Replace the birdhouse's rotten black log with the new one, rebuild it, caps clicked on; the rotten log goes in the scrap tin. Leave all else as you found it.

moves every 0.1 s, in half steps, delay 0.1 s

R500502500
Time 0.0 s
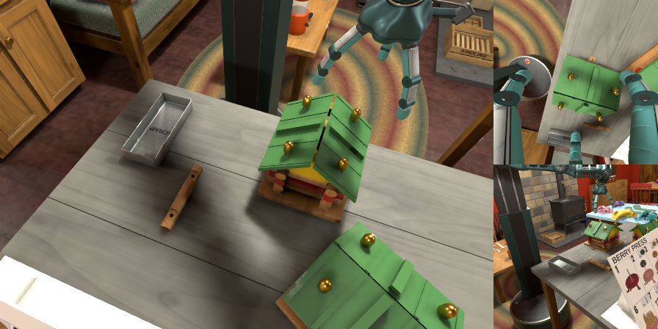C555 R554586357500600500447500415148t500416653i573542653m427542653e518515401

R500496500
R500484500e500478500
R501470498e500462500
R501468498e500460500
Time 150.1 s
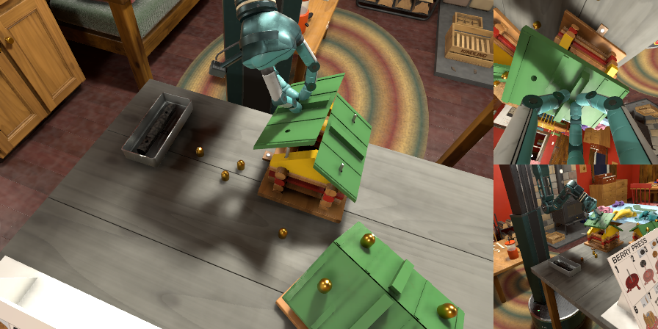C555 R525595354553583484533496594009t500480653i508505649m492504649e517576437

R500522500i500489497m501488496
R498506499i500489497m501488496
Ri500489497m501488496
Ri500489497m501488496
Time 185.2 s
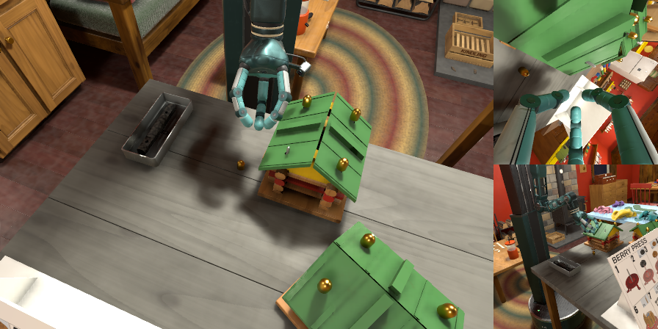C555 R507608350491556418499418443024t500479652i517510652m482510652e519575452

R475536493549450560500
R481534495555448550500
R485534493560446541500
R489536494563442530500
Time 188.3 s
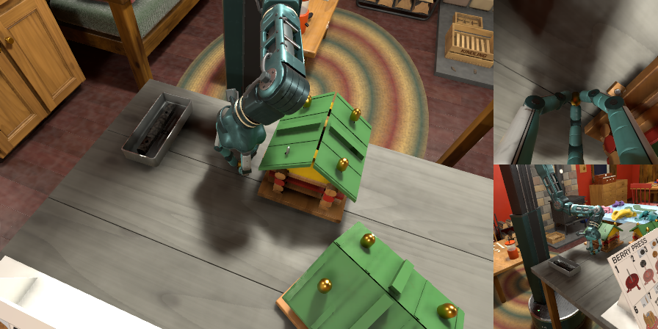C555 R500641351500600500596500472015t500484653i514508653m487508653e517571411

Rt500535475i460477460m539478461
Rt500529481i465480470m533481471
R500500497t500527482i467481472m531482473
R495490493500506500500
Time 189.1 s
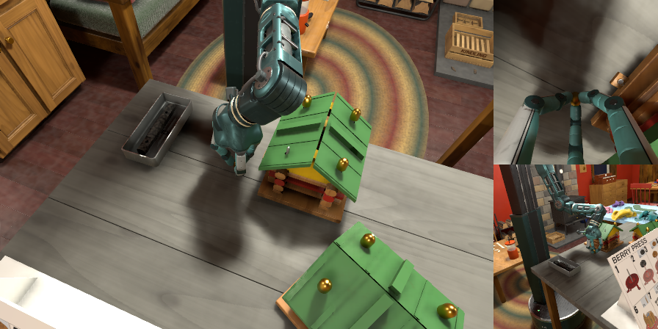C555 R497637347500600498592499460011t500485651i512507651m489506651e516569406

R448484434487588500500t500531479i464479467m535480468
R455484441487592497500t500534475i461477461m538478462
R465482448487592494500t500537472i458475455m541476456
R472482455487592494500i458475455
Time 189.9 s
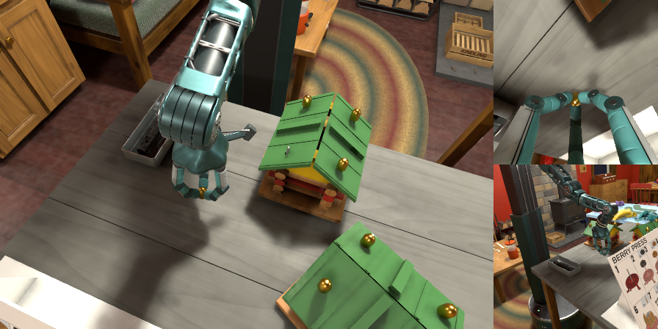C555 R481629325493598484486483402010t500486651i512507651m489506651e500546377

R507476482491592482500
R513474487493592484500
R521474494494592482500
R527472499495592481500
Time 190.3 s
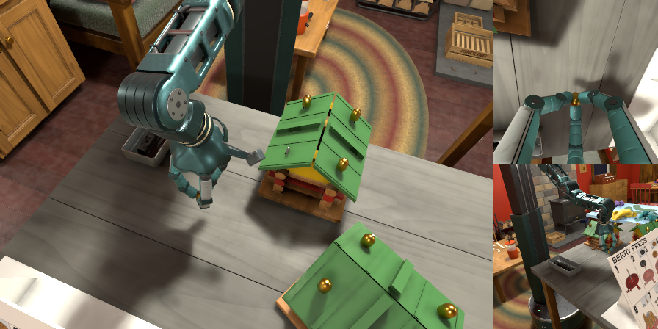C555 R482624321492598482427482434010t500486651i512507651m489506651e496548380

R535472505498592480500
R541470513501592480500
R547468518501592480500
R556466523504592483500
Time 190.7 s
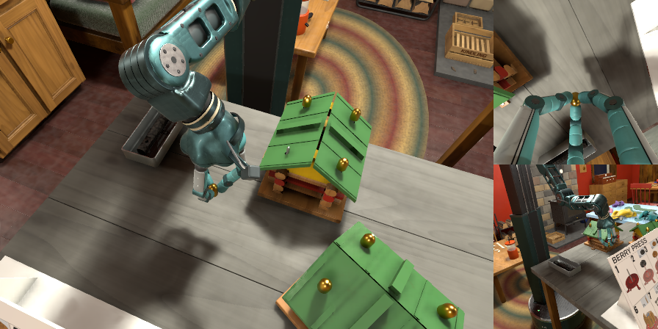C555 R489617322494599485400493494010t500486651i512507651m489506651e499559391

R564464529505594484500
R570462534509592486500
R577462539509588489500
R583464544509582492500
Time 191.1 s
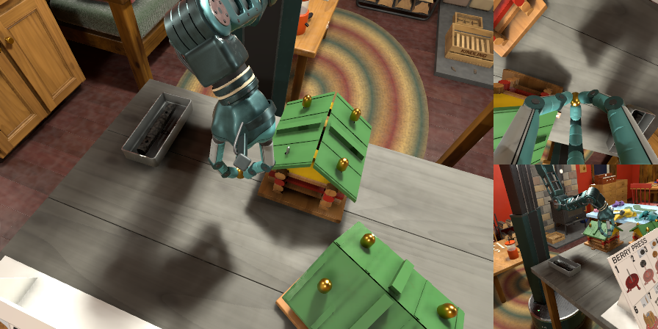C555 R502609327497600492418503557010t500486651i512507651m489506651e507568404

R583466547509576492500i459475456m540476457
R568474540508560493500i459475456m540476457
R549484529507542498500i459475456m540476457
R526494516503522500500i459475456m540476457
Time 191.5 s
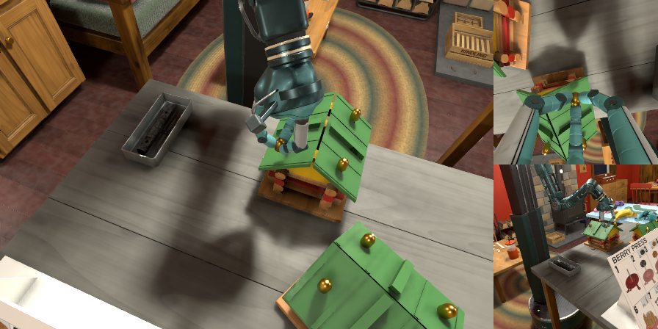C555 R518602336500600498459502591010t500486651i512507651m489506651e516572414

Rt500535473i461476459m539477460
R500502500501500498500t500530479i465478468m534479469
Rt500527482i469480473m531481474
Ri469480473m531481474
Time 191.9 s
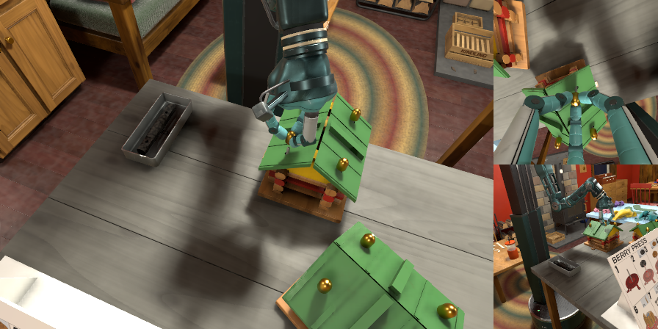C555 R522601338500600499468501595011t500486651i512507651m489506651e517572415

R500504500i468479473m531481474
R502514501502500501500i468479472m531481473
R500524503i468479472m531481473
R500526503i469479472m531481473
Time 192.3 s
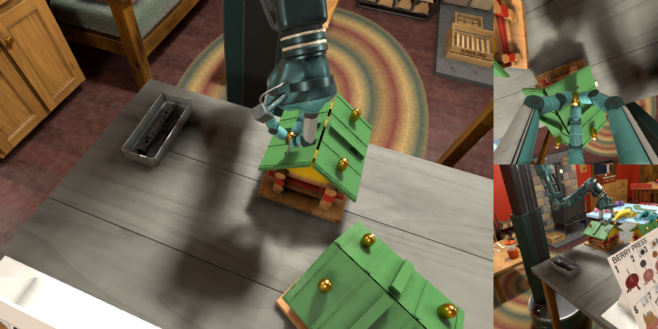C555 R522601338500600500468500595011t500485651i512507651m489506651e517572415

R500520500i469479472m531481473
R500516500i469479472m531481473
R500516500i469479472m531481473
R500518500i469479472m531481473
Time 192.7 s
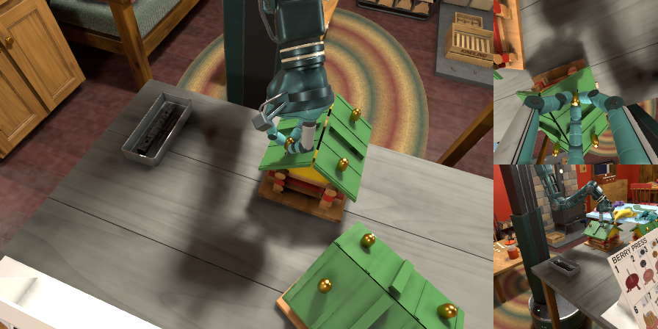C555 R522606338500600501468499595011t500485651i512507651m489506651e517573416

R502522501i469479472m531481473
R500526500i469479472m531481473
R500532500t500529481i467478470m532480471
R500538500t500532478i462478464m537479465
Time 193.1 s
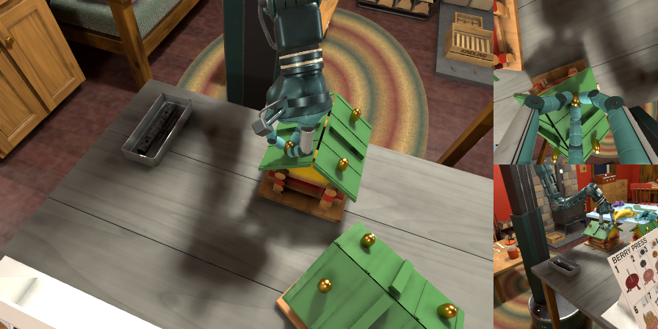C555 R522608338500600500468500595011t500486651i512507651m489506651e517573418

R500542500t500535474i459477458m540477459
Rt500536473i458476456m541476457
R500538500
R500524500
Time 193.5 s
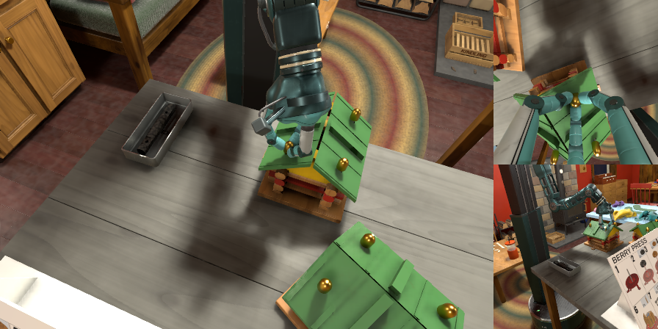C555 R522609339500600498468502595010t500486651i512507650m489506650e517573418

R500510500
R500506500
R500502500
R500500500
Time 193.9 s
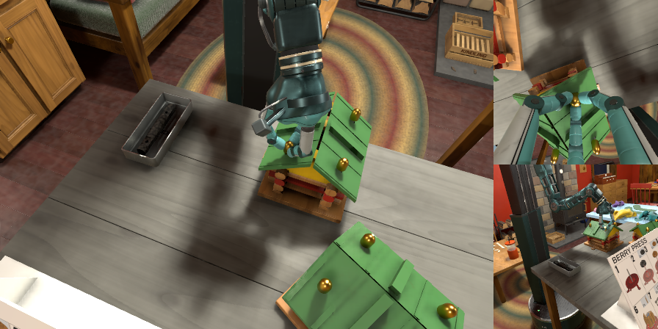C555 R522609339500600500468500595010t500486651i512507651m489506650e517573418

hold
Rt500532477i462478463m537479464
Rt500527482i467481471m532481472
Rt500527483i467481472m532482473
hold
Rt500514493i482489489m518490489
Rt500501500i499500500m501500500
Rt500499500i501500500m499500500
Rt500499499i501500499m499500499
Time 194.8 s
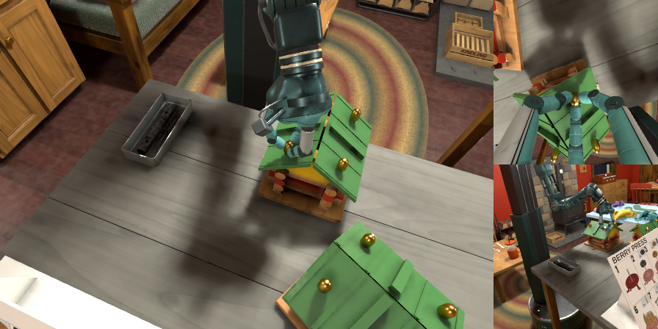C555 R522608339500600500468500595012t500485651i512507652m488507651e517573418

Rt500499499i501500499m499500499
Rt500498499i501501499m499501499
Rt500497500i502501500m498501500
Rt500498500i502501500m498501500
Rt500500501i502501500m498501500
Rt500499501i503501501m497502501
R500490500t500498501m497502501
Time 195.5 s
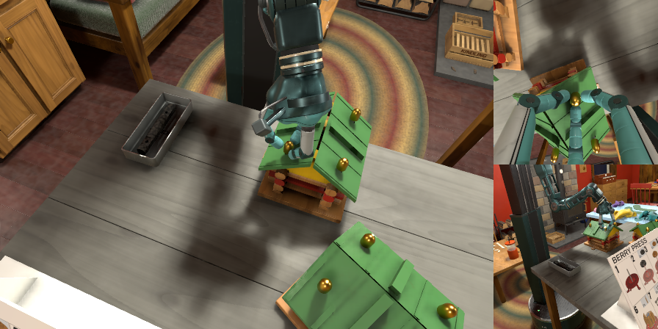C555 R522608339500600500468500595021t500480651i516509651m485509651e517573417

R500464503i502501501
R500436516490500500500m498501501
R498416537477500497500i501501500
R497420552473500496500t500499500
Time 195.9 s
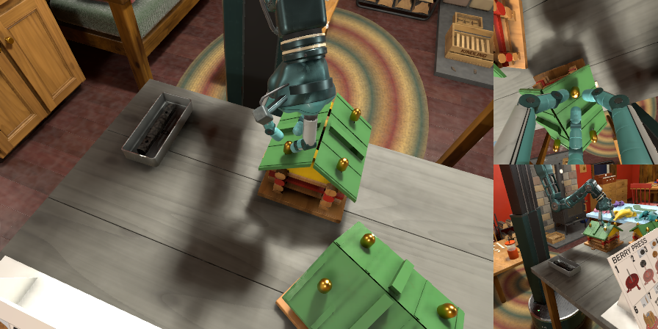C555 R522601339500600498468502595026t500479652i518510652m482510652e517573417

R497440549477500500500
R498468534486500501500
R499490514
hold
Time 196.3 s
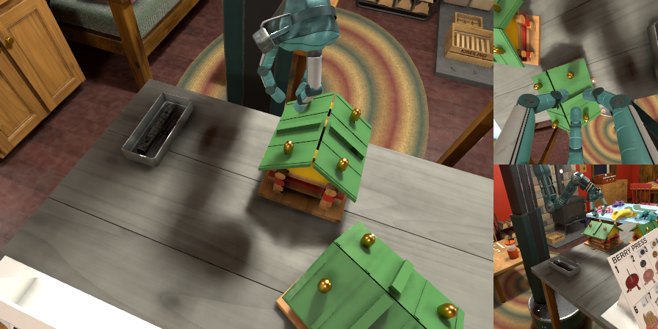C555 R522587348501598481468518593027t500478652i519511652m481511652e517575428

hold
hold
hold
hold
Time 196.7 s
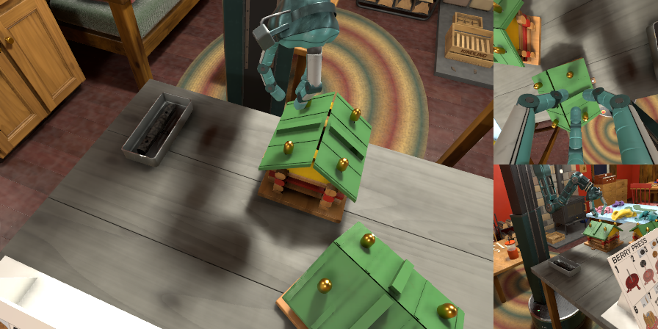C555 R521587348500598481468518593027t500478652i519511652m481511652e517575428

hold
hold
hold
hold
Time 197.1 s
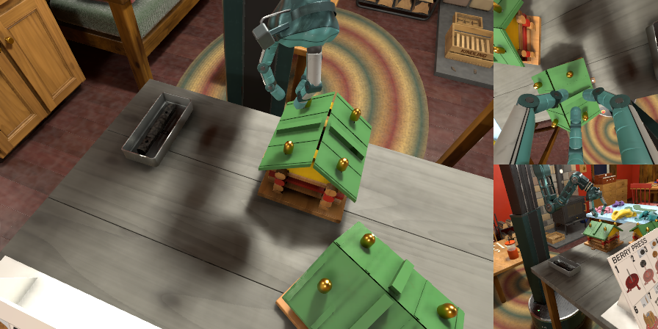C555 R521587349500598481468518593027t500478652i519511652m481511652e517575428

hold
hold
hold
hold
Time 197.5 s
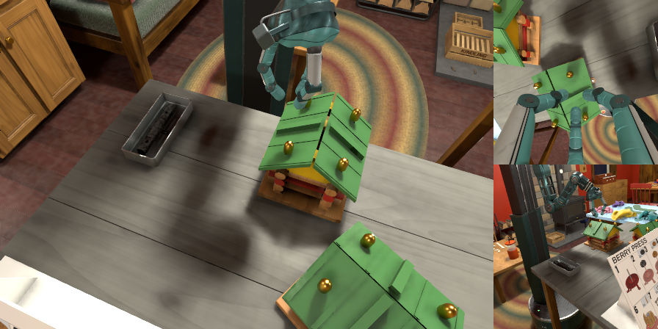C555 R521587349500598481468518593027t500478652i519511652m481511652e517575428

hold
hold
hold
hold
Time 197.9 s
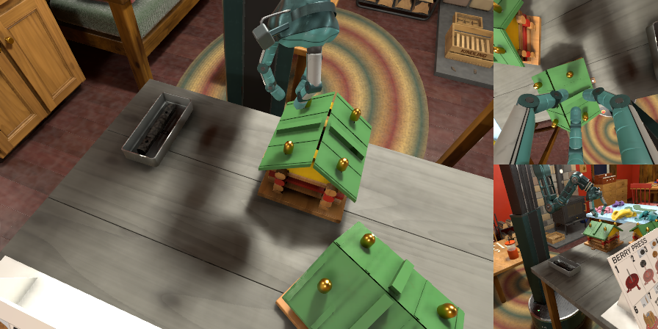C555 R521587349500598481468518593027t500478652i519511652m481511652e517575428

done
